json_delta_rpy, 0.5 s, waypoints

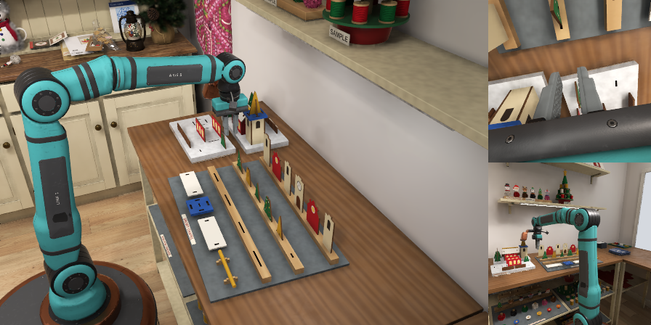R 665 -74 141, 0 1 -100, -96 29 0, 21. Base. Camera -140 -1181 893, 51 66 -54, 78 -62 -2

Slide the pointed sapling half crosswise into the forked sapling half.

{"arm": {"position": {"x": -65.0, "y": -195.2, "z": -0.9}, "rotation": {"roll": -0.8, "pitch": -0.2, "yaw": -2.4}, "grip": 0.21}, "base": {"forward": -0.2, "left": -0.1, "turn_left": 0.0}}
